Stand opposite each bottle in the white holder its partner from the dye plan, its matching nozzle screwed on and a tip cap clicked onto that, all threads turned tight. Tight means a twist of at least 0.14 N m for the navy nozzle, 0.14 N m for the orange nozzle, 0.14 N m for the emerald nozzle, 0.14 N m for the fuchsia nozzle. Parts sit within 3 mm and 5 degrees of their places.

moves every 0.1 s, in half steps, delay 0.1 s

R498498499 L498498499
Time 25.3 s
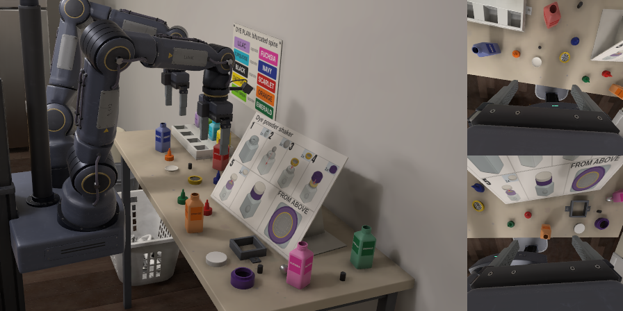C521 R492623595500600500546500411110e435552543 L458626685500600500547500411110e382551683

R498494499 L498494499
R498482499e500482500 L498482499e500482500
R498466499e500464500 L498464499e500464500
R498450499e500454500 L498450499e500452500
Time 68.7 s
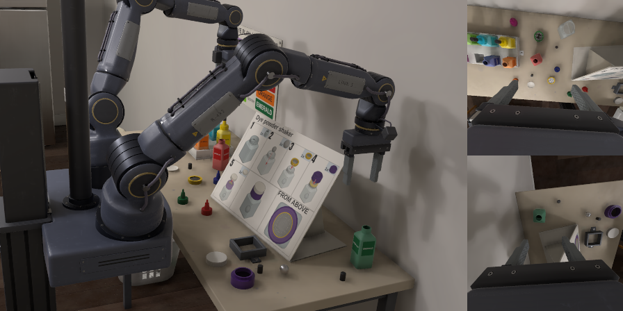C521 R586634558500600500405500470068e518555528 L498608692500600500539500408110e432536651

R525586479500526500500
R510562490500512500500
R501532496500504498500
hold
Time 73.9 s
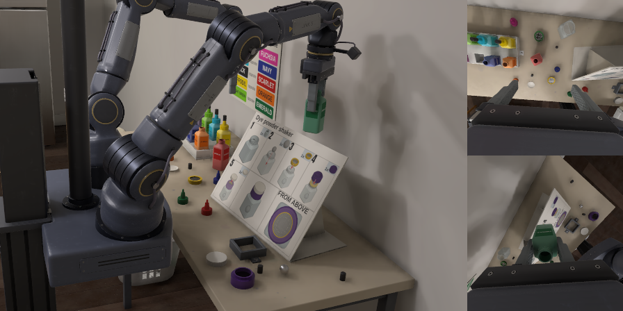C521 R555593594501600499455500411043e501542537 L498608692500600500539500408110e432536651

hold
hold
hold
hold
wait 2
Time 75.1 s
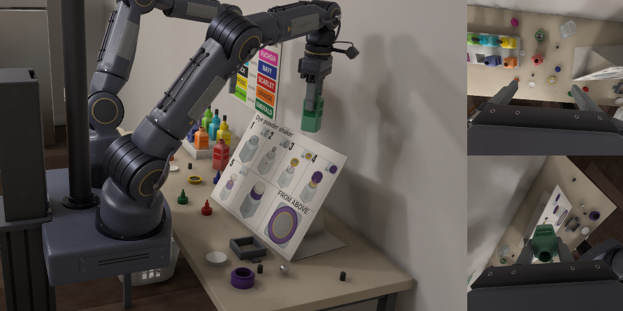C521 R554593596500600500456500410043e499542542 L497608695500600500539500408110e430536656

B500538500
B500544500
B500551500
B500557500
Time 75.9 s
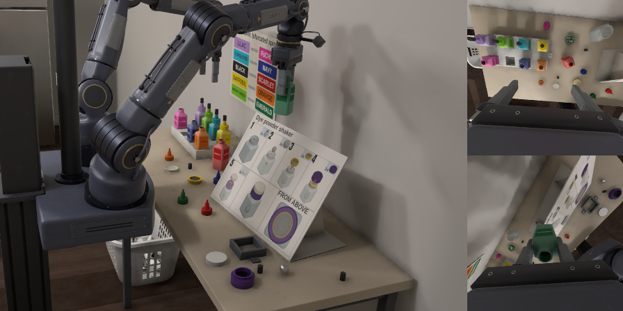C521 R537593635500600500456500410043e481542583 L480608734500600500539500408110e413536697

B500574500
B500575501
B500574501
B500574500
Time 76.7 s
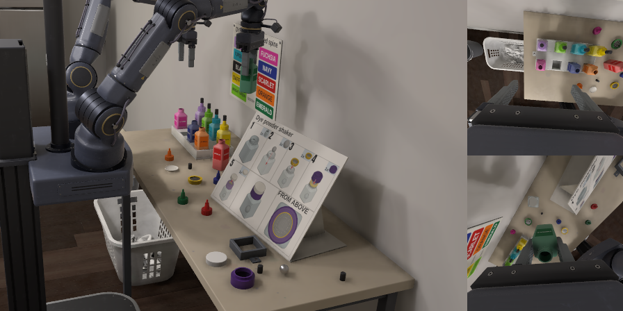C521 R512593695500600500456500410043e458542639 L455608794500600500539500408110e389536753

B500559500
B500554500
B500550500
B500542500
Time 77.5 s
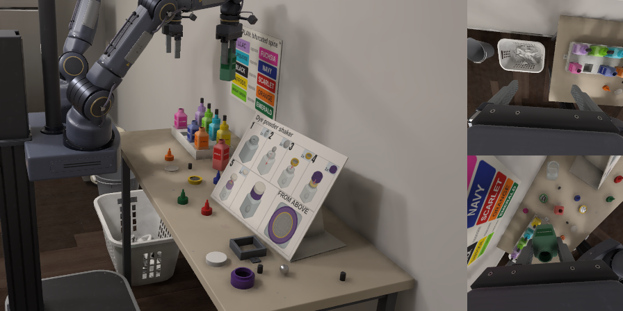C521 R499593727500600500456500410043e444542671 L441608825500600500539500408110e375536785

hold
hold
hold
hold
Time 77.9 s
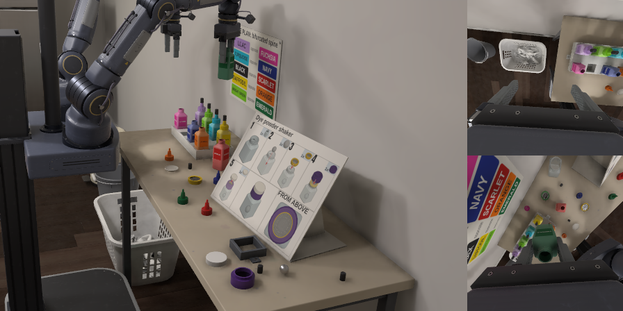C521 R498593728500600500456500410043e443542672 L441608827500600500539500408110e375536786

hold
R483516515500490500500 L498498498
R466536534500478500500
R448558554500464500500
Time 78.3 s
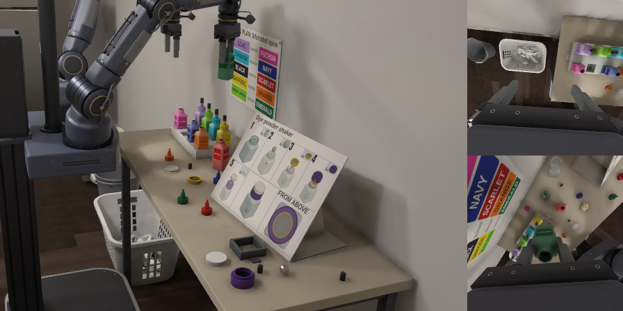C521 R496595730500600500460500408043e443542673 L441608827500600500539500408110e375536786

R436572570500456500500
R428580579500452500500
R425582582500450500500
R426582579502450500500
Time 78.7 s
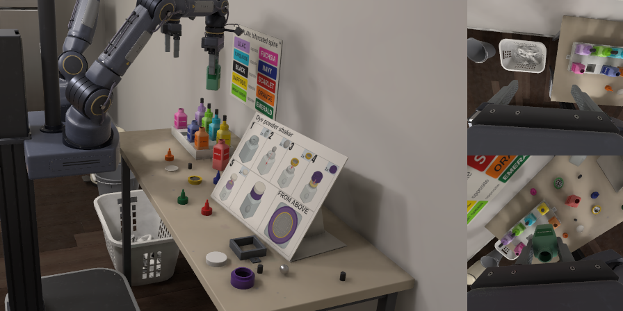C521 R481613748500600499495499400043e443544680 L440608827500600500539500408110e375536786

R429582577502452500500
R431584575502452500500
R434588572500454500500
R450596555500466500500
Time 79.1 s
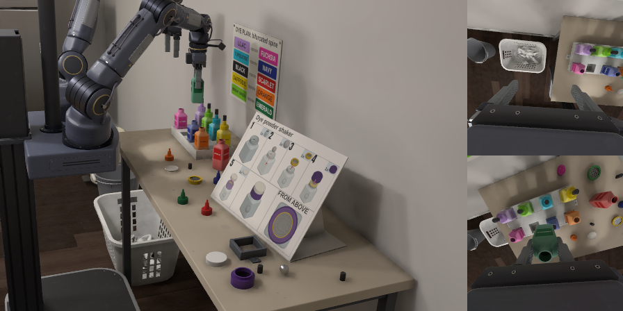C521 R469628762500600500526500403043e443550692 L440608827500600500539500408110e375536786

R466602536502478500500
R485590513502490500500e519538528
R496568501e519530516
R499534496
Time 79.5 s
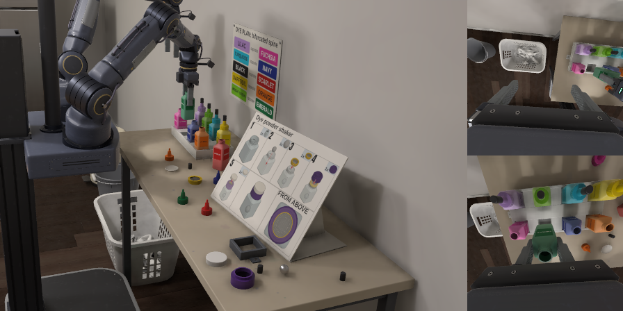C521 R463649769500600500539500408043e446558699 L441608827500600500539500408110e375536786

R499510496
hold
hold
hold
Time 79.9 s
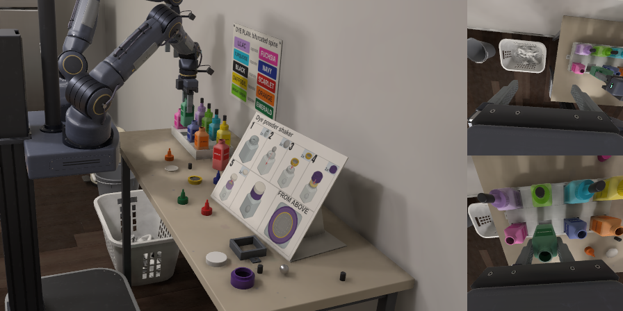C521 R463651769500600500539500408043e446558700 L440608827500600500539500408110e375536786

hold
R498508498
R500520498
R500526498
R500522498
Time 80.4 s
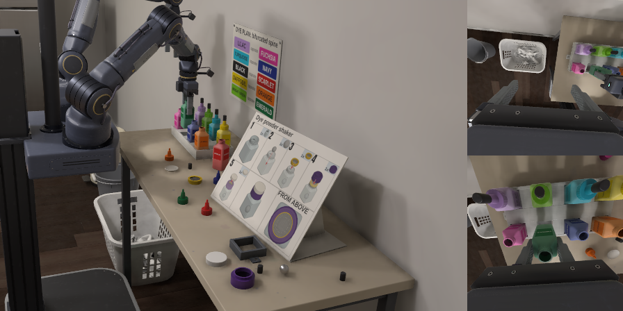C521 R463655769500600500539500408043e447560701 L440608827500600500539500408110e375536786

R499520496500498500500
R499520496
R498522498
R498522498 L498498498
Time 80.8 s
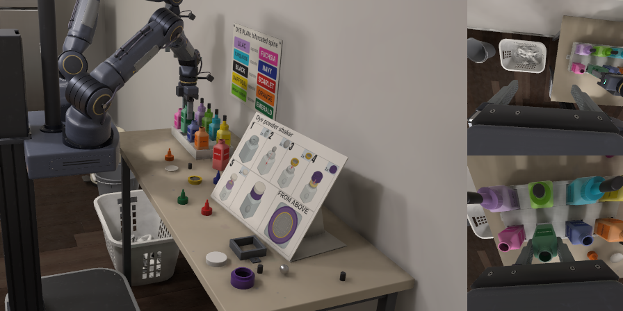C521 R463659769500600500540500408043e448562702 L440608827500600500539500408110e375536786

R498524498
R498528498
R498530498
R498528498
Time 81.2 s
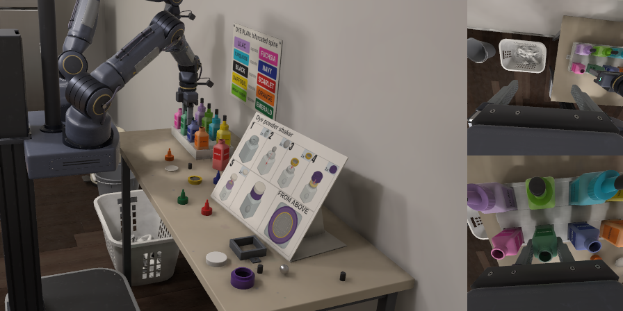C521 R463665769500600500540500408043e448564704 L440608827500600500539500408110e375536786

R498516498
R498504498
hold
hold
R498498498500500500518
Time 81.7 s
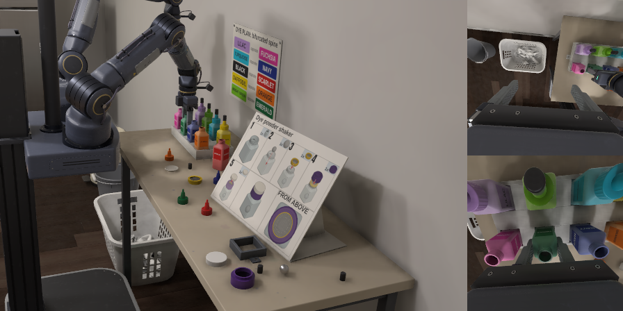C521 R463667769500600500540500408043e449565705 L440608827500600500539500408110e375536786

hold
hold
hold
hold
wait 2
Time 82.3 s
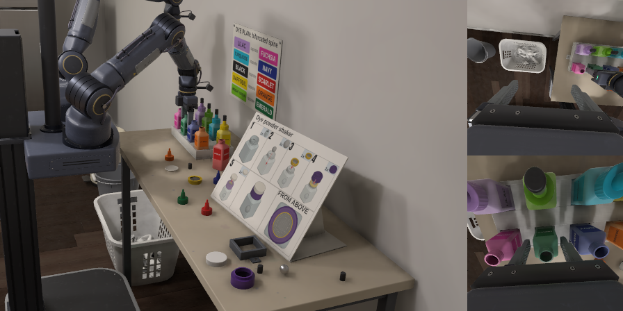C521 R463667769500600500540500408061e449565705 L440608827500600500539500408110e375536786

hold
hold
hold
R500472498
R499440494500498500491
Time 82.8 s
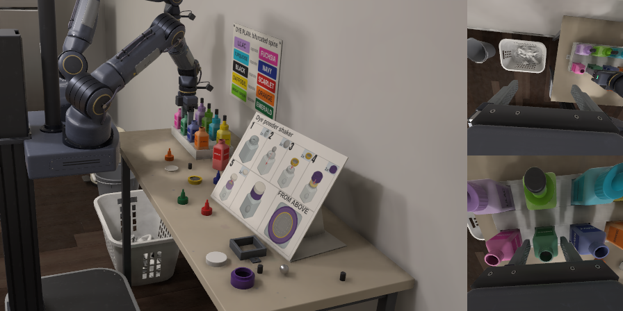C521 R463665769500600500540500408061e448565704 L440608827500600500539500408110e375536786

R494412478502480500500
R489406457500458500500
R484432429500432500500
R480468410500410500500e518462412
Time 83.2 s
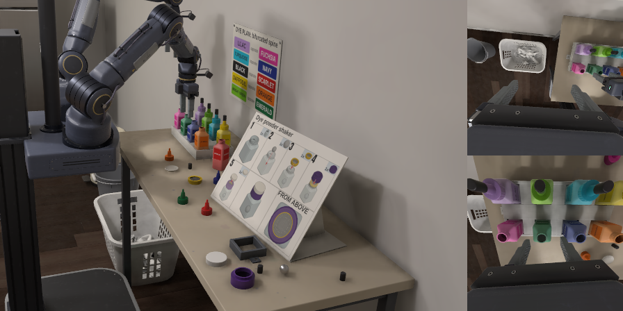C521 R461648761500600500564500423052e447553692 L440608827500600500539500408110e375536786

R478494399500398500500e525474409
R477502397500394500500e521480410
R475506397498396500500e516484413
R475508397498398500500e511488417
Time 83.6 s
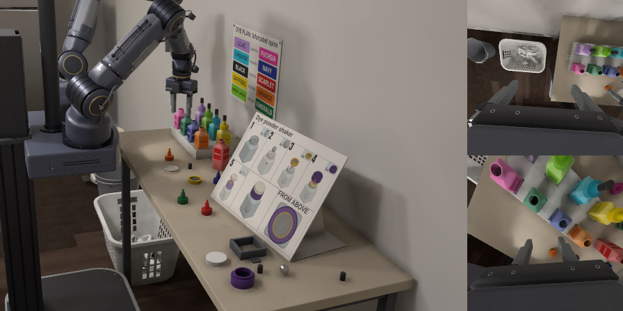C521 R457648743500600501597500476052e451548674 L441608827500600500539500408110e375536786

R477512397500394502500
R478520401500398502500
R482548423500422500500
R487576446500446500500
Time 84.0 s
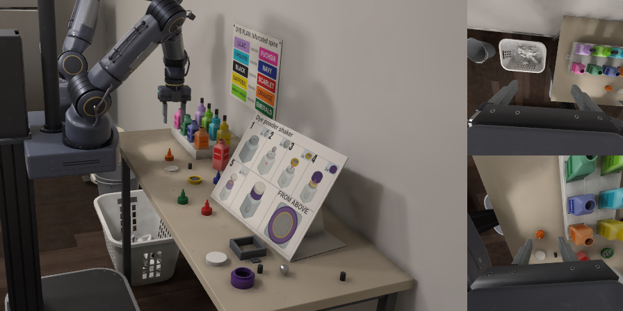C521 R452654721500600501586500551052e453548659 L440608827500600500539500408110e375536786

R491578474498472500500
R496562489498490500500
R496534499
hold
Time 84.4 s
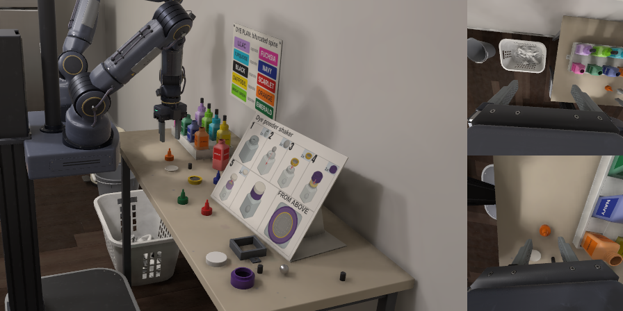C521 R451666718500600500579500561052e458553663 L441608827500600500539500408110e375536786

hold
R500498498
R500502498
R500518498
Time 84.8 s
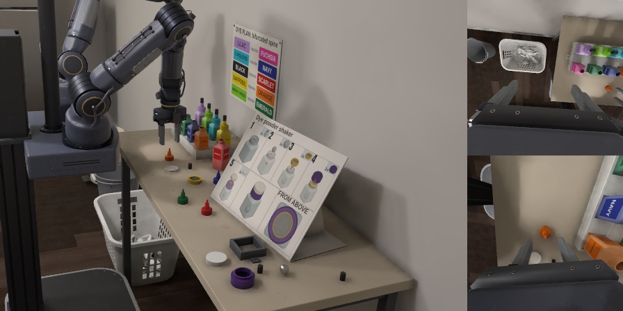C521 R451667718500600500579500561052e458553663 L440608827500600500539500408110e375536786

R498536500
R498550500
R498554500
R498550500
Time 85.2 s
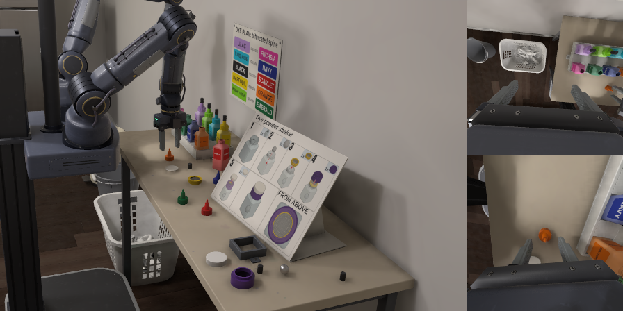C521 R451677718500600500579500561052e461558669 L441608827500600500539500408110e375536786

R500538498
R500520498
hold
hold
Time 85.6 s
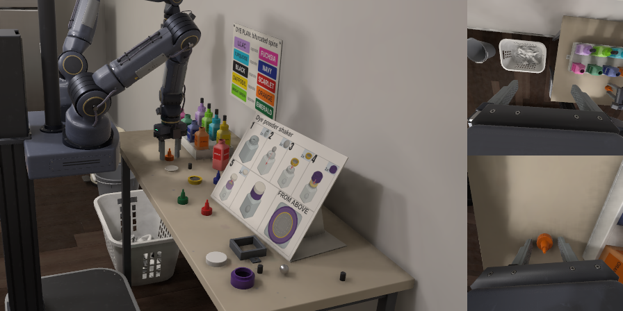C521 R451682718500600500579500561052e463561672 L440608827500600500539500408110e375536786

R498498498500500500460
R498498498500500500460
R498498500500500500460
hold
R498500500500500500460
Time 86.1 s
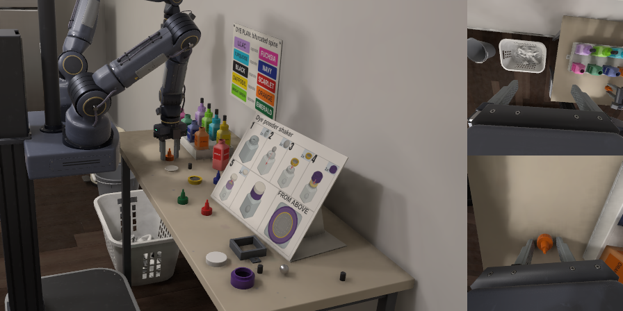C521 R451682718500600500579500561031e463561672 L440608827500600500539500408110e375536786

R498500498500500500469
hold
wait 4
R498474498
R500442498e488472461
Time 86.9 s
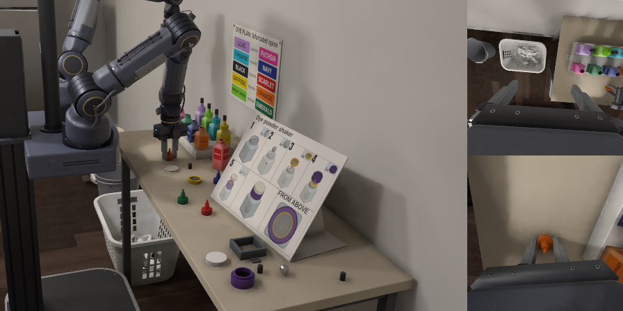C521 R451678718500600500579500561031e462560671 L441608827500600500539500408110e375536786

R500408500
R500390498500498500500
R505376503500486500500
R517380508500470500500
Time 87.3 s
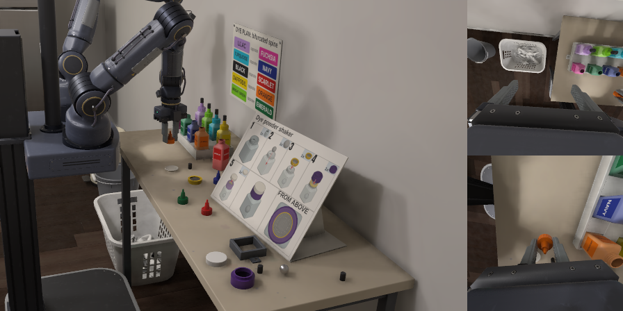C521 R452655719500600500575500566031e455549659 L440608827500600500539500408110e375536786

R536412516500442502500
R553444521500416502500
R562466527500402500500
R564474528502400500500e541544498
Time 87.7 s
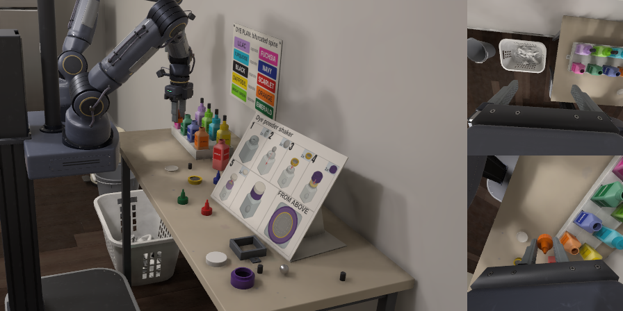C521 R461645723499600500534500594031e456550653 L441608827500600500539500408110e375536786

R562476527502398500500e543548501
R562478525500398500500
R558478524500404498500
R552484523500414498500
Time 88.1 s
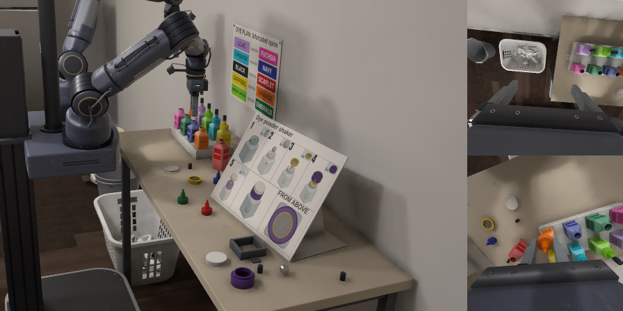C521 R476639729499600500458500591031e464559654 L441608827500600500539500408110e375536786

R534506515502442500500
R517526508500468500500
R506524501500486498500
hold
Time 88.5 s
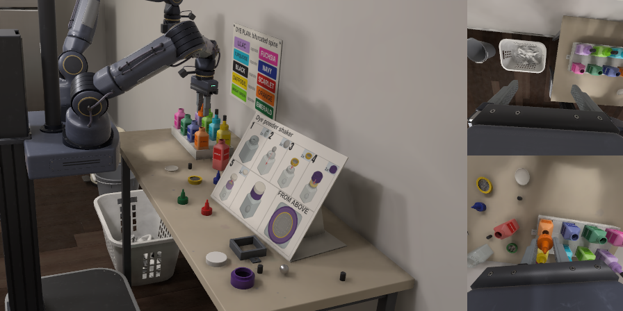C521 R479643731500600499439500579031e467564657 L441608827500600500539500408110e375536786

hold
hold
R498514498
R498530498
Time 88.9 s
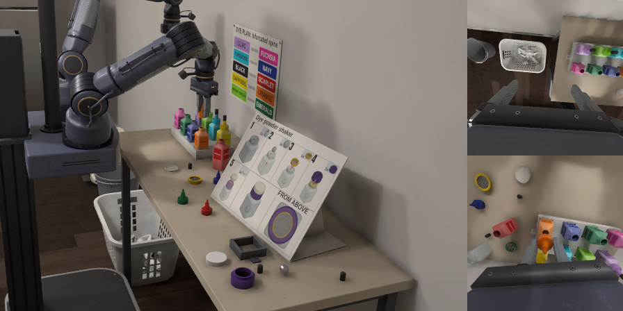C521 R479645731500600500439500579031e467565657 L440608827500600500539500408110e375536786

R496536497
R496532499
R498526500
R498520500
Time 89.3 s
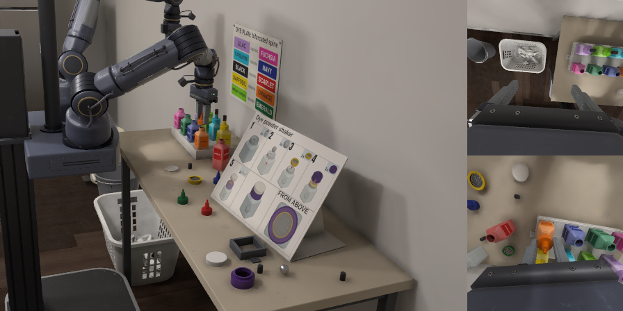C521 R479651731500600500439500579031e469567658 L441608827500600500539500408110e375536786

R498518498
R498516498
hold
hold
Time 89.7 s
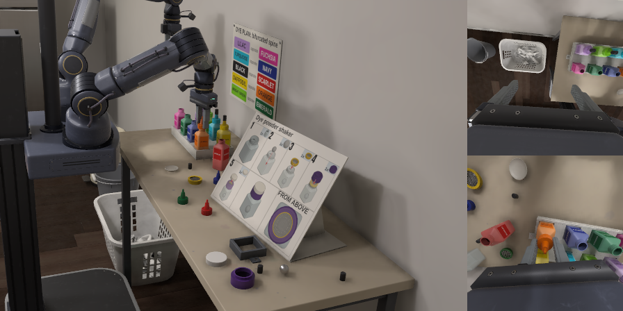C521 R479654731500600500439500579031e470569658 L441608827500600500539500408110e375536786

hold
hold
hold
R498500500
hold
R498498500
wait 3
R498506500
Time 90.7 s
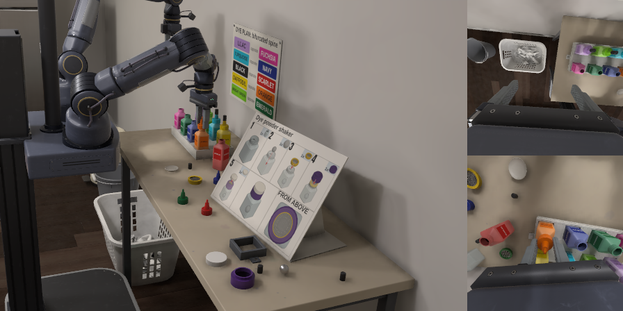C521 R479654731500600500439500579031e470569658 L440608827500600500539500408110e375536786

R498512500500508500500e506512501
R498510498500546500500e501504504
R498504498500586500500
R498502498500610500500
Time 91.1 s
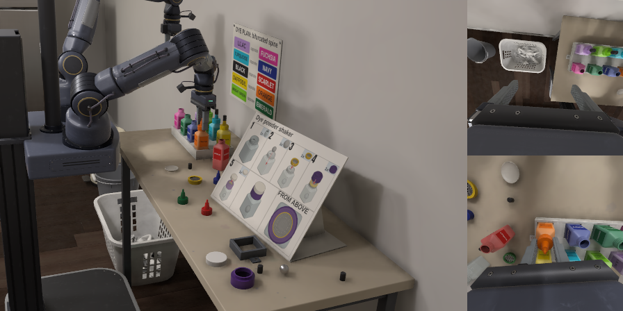C521 R479656731500600500475500597031e469568659 L440608827500600500539500408110e375536786

R498502498500612500500
R498502498500614500500
R498502498500614500500e487482514
R498502498500612500500
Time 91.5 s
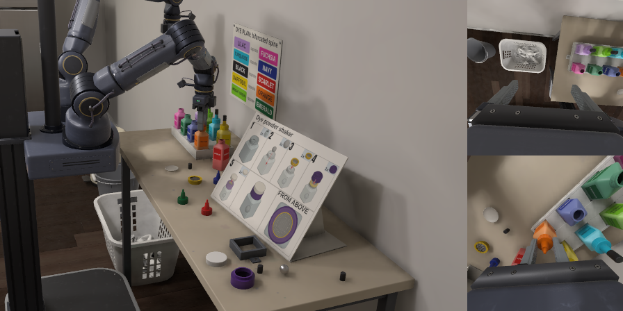C521 R479656731500600500544500590031e466563662 L440608827500600500539500408110e375537786

R498502498500614500500
R498502500500612500500
R498502500500614500500
R498502500500614500500
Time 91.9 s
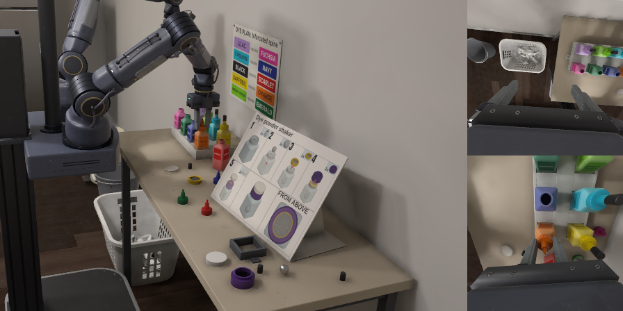C521 R479656731500600500595500530031e462558665 L440608827500600500539500408110e375537786

R498502498500614500500e484484517
R498502498500612500500
R498502498500614500500
R498502500500612498500
